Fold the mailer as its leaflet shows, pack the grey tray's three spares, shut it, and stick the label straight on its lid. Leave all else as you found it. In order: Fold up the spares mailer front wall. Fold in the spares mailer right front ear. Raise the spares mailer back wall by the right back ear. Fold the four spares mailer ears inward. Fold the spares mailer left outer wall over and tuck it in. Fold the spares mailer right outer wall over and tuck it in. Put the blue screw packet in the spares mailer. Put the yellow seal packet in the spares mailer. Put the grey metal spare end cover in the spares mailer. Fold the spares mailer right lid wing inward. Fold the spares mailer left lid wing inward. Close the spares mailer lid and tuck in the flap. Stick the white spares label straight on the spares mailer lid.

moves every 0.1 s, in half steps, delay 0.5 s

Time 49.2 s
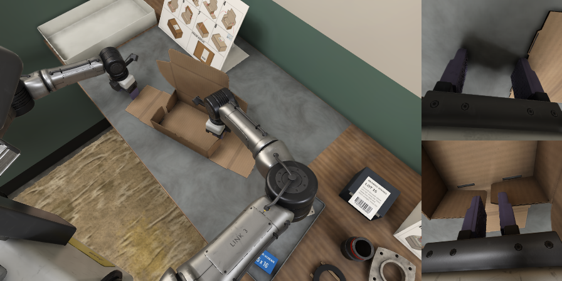C564 R508699359501600502551498586021e542631287 L414715415503600507582501443064e345655366

L511490487484494470500
L513486487481498469500
L515482486481500469500
L519478484483500468500
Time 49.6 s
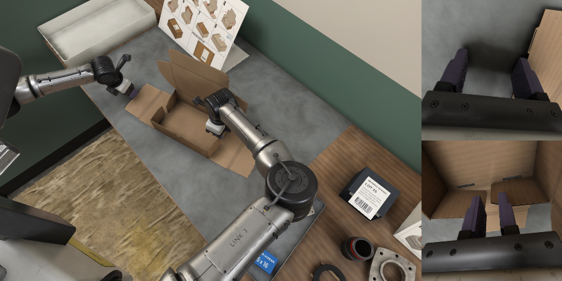C564 R508699358501600501551498586021e542630287 L415713414517596523586497449064e337655364

L522476482485498467500
L527472479482498466500
L529468475479496466500
L533468473478496467500
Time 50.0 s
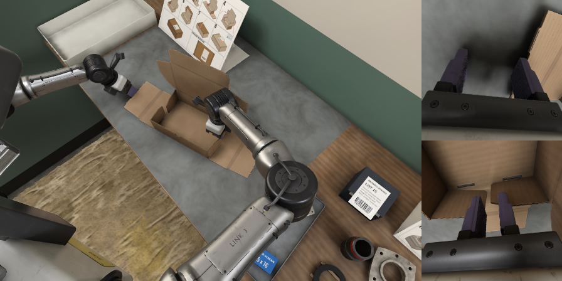C564 R508699358501600501551498586021e542630287 L416710413536592512584473453064e333656362

L536466471479498473500
L541464471484504484500
L544460469488508496500
L548464467490514503500e538486524
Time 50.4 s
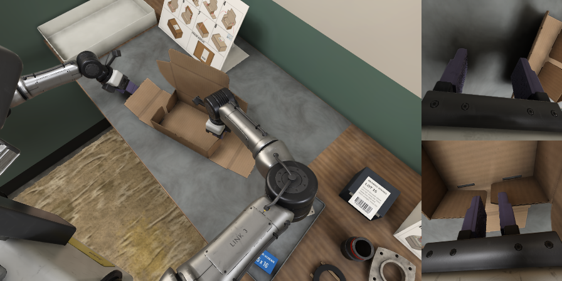C564 R508699358501600501551498586021e542631287 L421704410557582502576449459065e330657360

L549468468490518511500
L549472468491520517500
L550476467492520521500
L550482467495518526500
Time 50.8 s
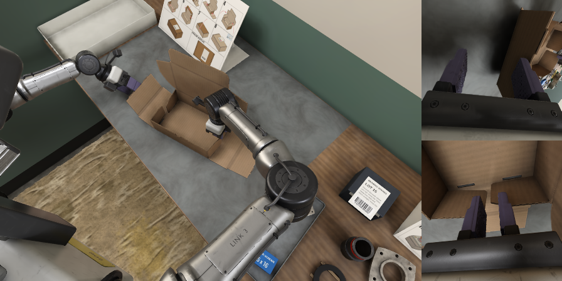C564 R508699358501600502551498586021e542631287 L428697406566574492568435465065e332658361

L549486466499514529500
L549492466505508527500
L549498466511504526500
L546510468515500526500
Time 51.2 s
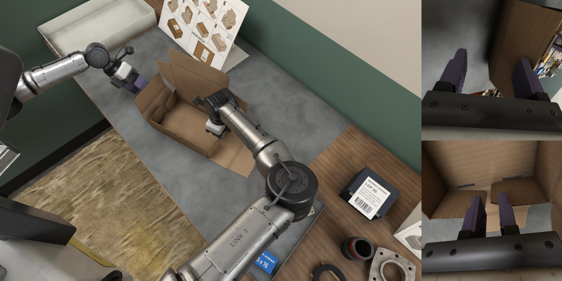C564 R508699358501600502551498586021e542631287 L440689399556580478569440460065e344655366

L541524471516500527500
L537540473514500524500
L532550476511500519500
L522552482512500521500
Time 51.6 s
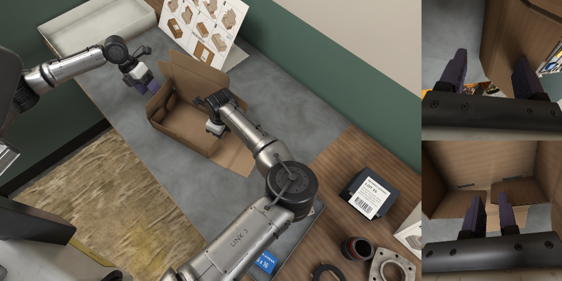C564 R508699358501600502551498586021e542631287 L449687393540588476575453454065e358651370

L513550487515500526500e548498499
L504554491516500530500e546496498
L493554497516500530500
L492536498511500519500
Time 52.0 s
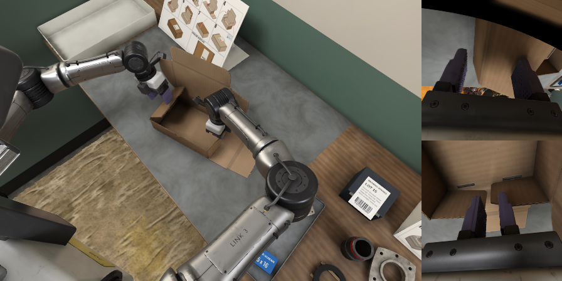C564 R508699358501600502551498586021e542631287 L458694388522597487582474450065e369651371

hold
hold
hold
L490512495502500503460
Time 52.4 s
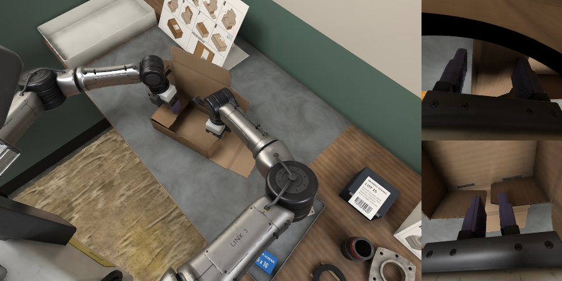C564 R508699359501600502551498586021e542631287 L460703387503600498585496448065e379651371

L483522491504500507460
L479526492503500510460
L480524493503500510500
L481516500505500509460
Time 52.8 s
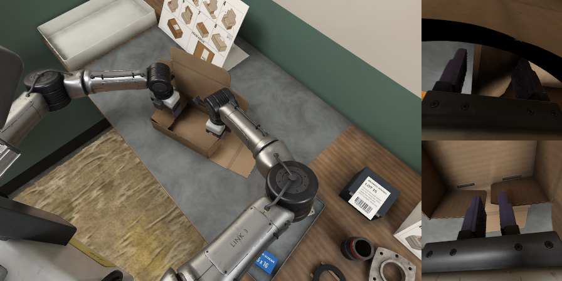C564 R508699358501600502551498586021e542631287 L460705387501600500585500448065e380651370

L482512501503500505460
L486508504501500502460
L488506503499500498500
L489502502496500493500
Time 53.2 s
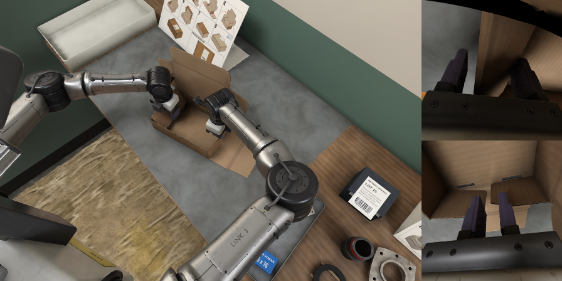C564 R508699358501600502551498586021e542631287 L457708386496600502585505448054e379652370

L489502502495500491500
L491504501497500495500
L495504499499500498500
hold
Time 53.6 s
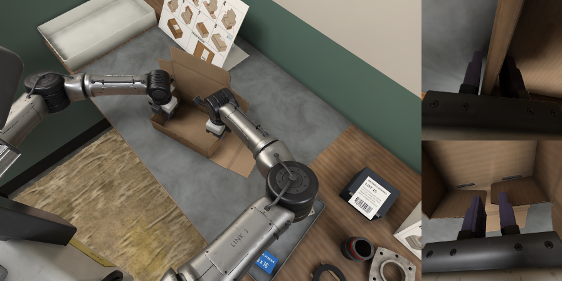C564 R508699358501600502551498586021e542631287 L456710387495600504585507448022e378653370

L496502498500500500500
hold
hold
hold
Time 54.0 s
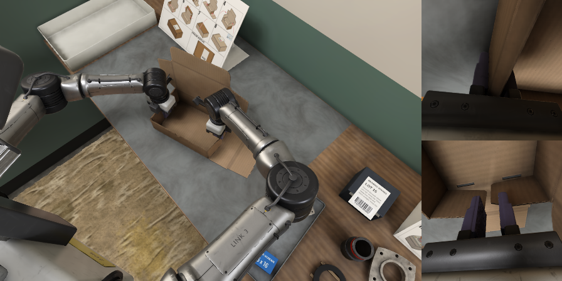C564 R508699358501600502551498586021e542631287 L455711387500600500585500448011e375654370

hold
hold
hold
R500490488497500502540 L495502499506500510511
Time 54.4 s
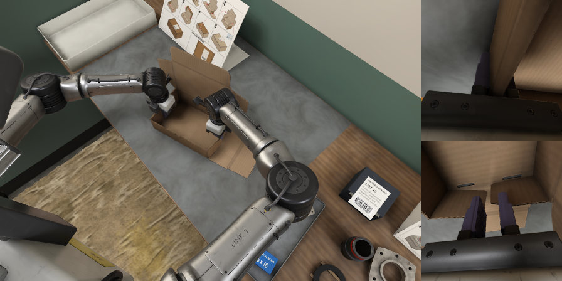C564 R508699358501600502552498586021e542631287 L455711387500600500585500448009e375654370

R509462483497502502540 L493500500511500519500
R535458472497502502540 L491502501515500526500
R562476463498504501540 L492504502516500527500
R566498463498516501539e535492453 L498506501511500519500
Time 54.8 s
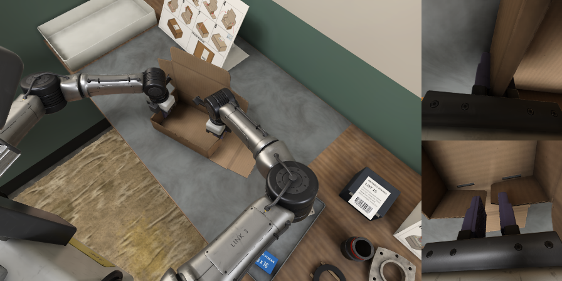C564 R508699358501600502552498586021e542631287 L455711387500600500585500448009e375654370

R556508469500530500500e527498460 L500514500
R539514476500536500500e519504470 L497520499
R532518479500536500500e514504477 L497526499
R531516481500538500500 L497530499
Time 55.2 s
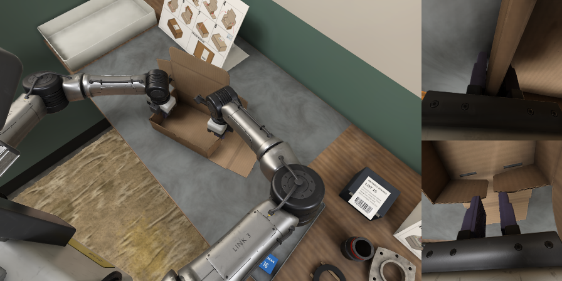C564 R514693353500600500553500585035e547627281 L454710387486599509584517449021e380652370

R531514481500538500500 L497532499
R531514481500538500500 L496534498
R531514481500536500500 L496536498
R533514480500538500500 L496536498
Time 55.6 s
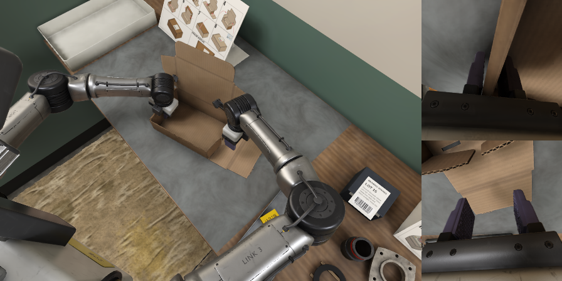C564 R524695347500600500571500570065e551627274 L454711387483598511584520449022e382652370

R532514479500538500500
R532514479500538500500 L496536498
R529512482500534500500
R519508489500522500500
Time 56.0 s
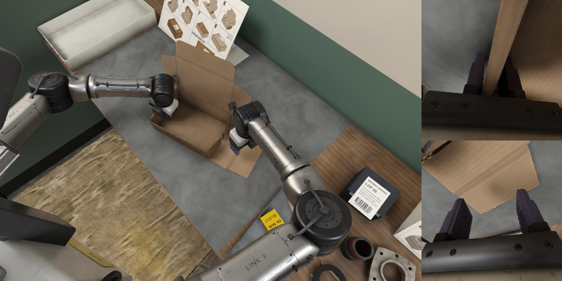C564 R530698344500600500587500549065e554629269 L454711387483598512584521449022e382652370

R508504493
L496536498
hold
hold
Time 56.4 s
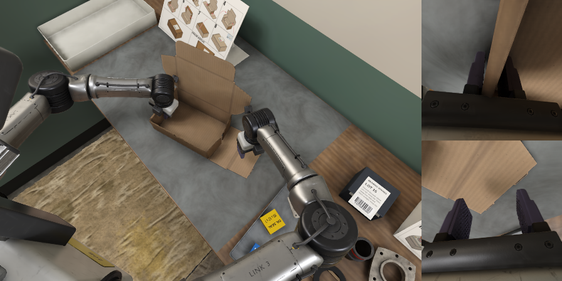C564 R536701340500600500597500524065e556631265 L454712387483598512584521449022e382652370

hold
hold
R501500495
hold
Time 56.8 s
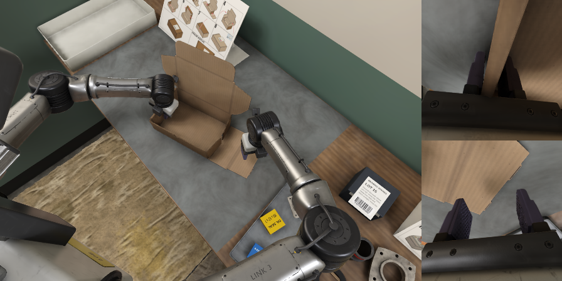C564 R537701340500600500598500520065e556631264 L454712387483598512584521449022e382652370

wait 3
L496538498
hold
L496540498
hold
hold
L496516498e502500499
L496496498e499490503
L498490497
hold
hold
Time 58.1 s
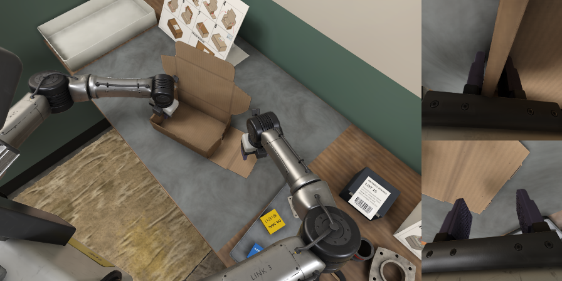C564 R537701340500600500598500520065e556631264 L454712387483598512584521449022e382652370

L501500502
L501502502
L500508500
L500516500
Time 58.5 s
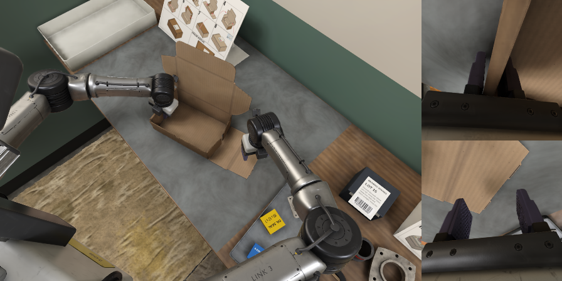C564 R537701339500600500598500520065e556631264 L453710387482598511583521449020e382651370

L500518500
L500520500
L500522500
L499524498
L497526499
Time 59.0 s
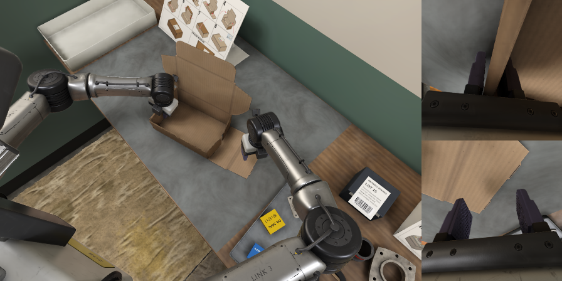C564 R537701339500600500598500520065e556631264 L454711387482598511583521449021e382651370

L497528499
L497530499
hold
L497532499
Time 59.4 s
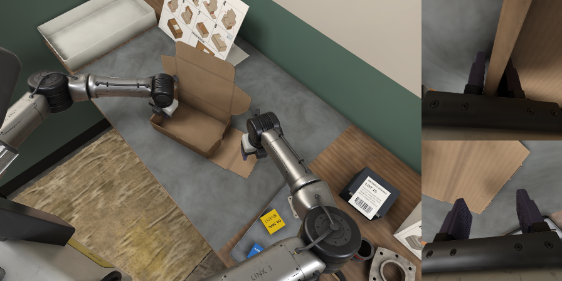C564 R537701339500600500598500520065e556631264 L454711387483598511583520449021e382651370

hold
hold
hold
hold
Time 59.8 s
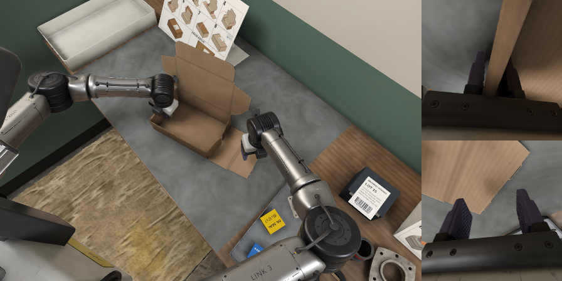C564 R537702340500600500598500520065e556631264 L454712387483598511584520449021e382652370

hold
hold
hold
L497522499
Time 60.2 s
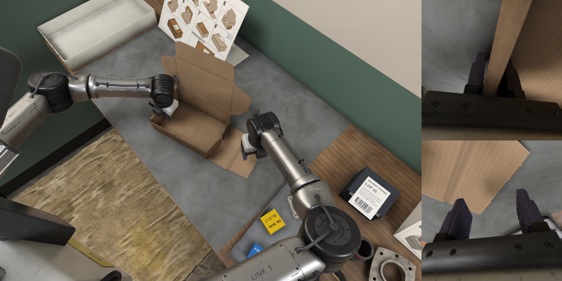C564 R537702340500600500598500520065e556631264 L454712387483598511584520449021e382652370

L496514500501500506500
L494510501502500508500
L497510502504500507500
L497514502
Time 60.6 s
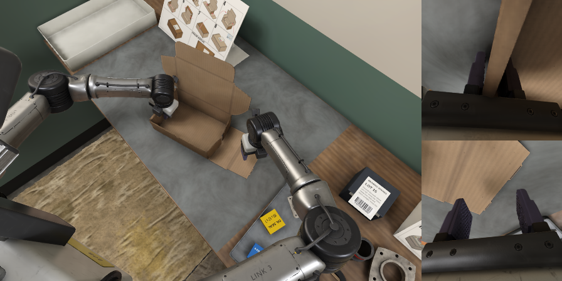C564 R537702340500600500598500520065e556631264 L454712387483598511584520449021e382652370

L497518502
L497522502
L497524502
L496526500
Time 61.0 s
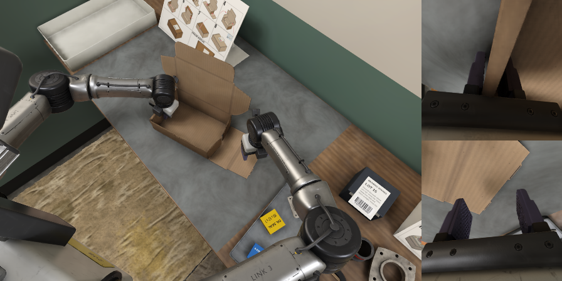C564 R537701339500600500598500520065e556631264 L453712387480597512583523449022e383651370

L496528500
L496530500
L496530500
L496530500
L496530500
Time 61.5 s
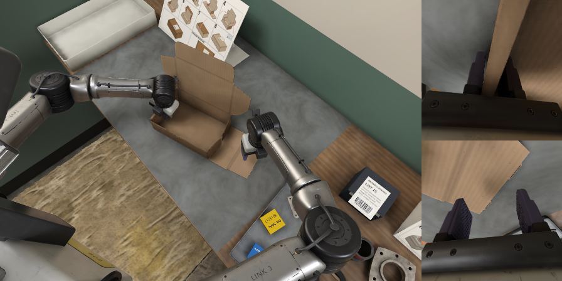C564 R537701339500600500598500520065e556631264 L453712387480597513583523449022e383651369

hold
hold
hold
hold
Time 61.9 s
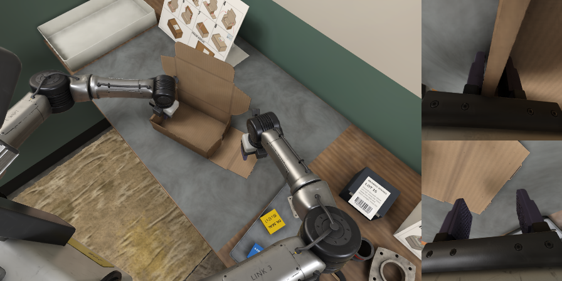C564 R537702340500600500598500520065e556631264 L453712387480597513583523449022e383652369

R514504492500516500500 L497520499498498501500
R526510485500530500500 L499510498496500498500
R533514480500538500500e508502481 L499500498498500497500
R531514481500538500500e507500484 L500492500498500497500
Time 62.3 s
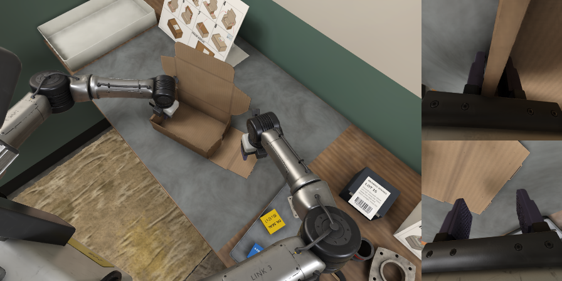C564 R537702340500600500598500520065e556631264 L454712387480597513583523449021e383652369

R529514482500538500500e507500484 L503492498493500488500
R529516482500536500500 L505496497487500478500
R529514482500536500500 L505502497486500476500
R526514485500534500500 L503504498488500479500
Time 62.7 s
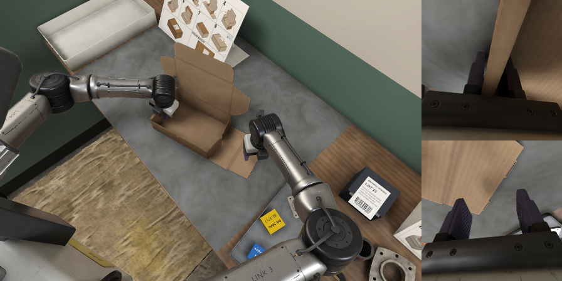C564 R541703337500600500600500503065e557632261 L454712387482598511583521449022e382652370

R517510490500522500500
hold
hold
hold
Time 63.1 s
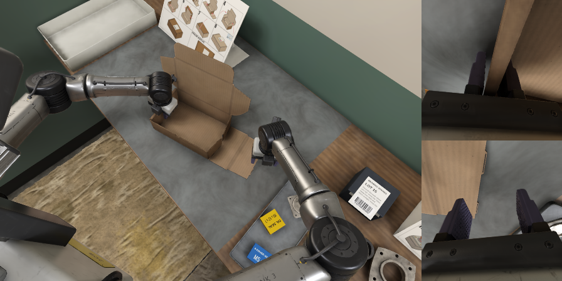C564 R546706334500600500598500480065e559632257 L454711387492600505585509448020e378653370

R512512493500516500500 L503500501500500500480
R523520488500530500500 L504502502499500498500
R519518489500524500500 L504502502
hold
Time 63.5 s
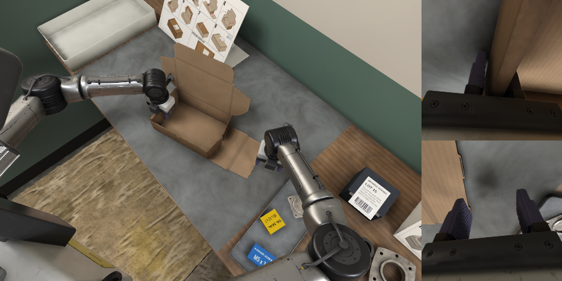C564 R549707332500600500594500467065e559633256 L455711386499600500585501448020e376654370

R500502500
hold
hold
hold
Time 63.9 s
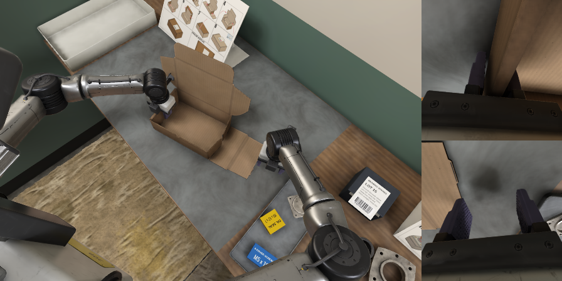C564 R552710331500600500589500455065e560634254 L455711387500600500585500448020e376654370

hold
hold
R499500503 L501500502
hold
hold
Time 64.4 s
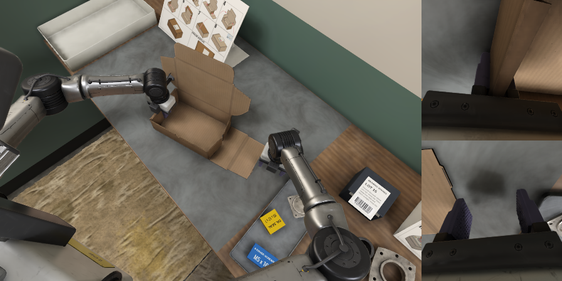C564 R552710330500600500589500454065e560634254 L455711387500600500585500448009e376654370

hold
R497514502 L502502499
R494526501 L500506500
R492528502 L500508500
R492520502 L500510500
R491510505
R491504505
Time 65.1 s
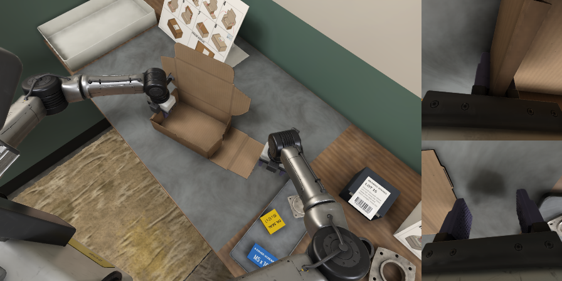C564 R552710331500600500589500454065e559635255 L455711387500600500585500447009e376654370

R491502505
R491502505502500499500
R491500505512500493500
R491496505526500485500
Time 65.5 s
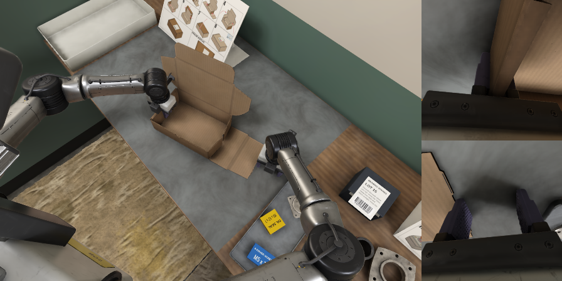C564 R550715331500600500589500454064e558637257 L456711387500600500585500447009e377654369

R490494506534502482500e513492464
R488494507535504484500e511494468
R486496504527512495500 L499512498
R483496503521516508500
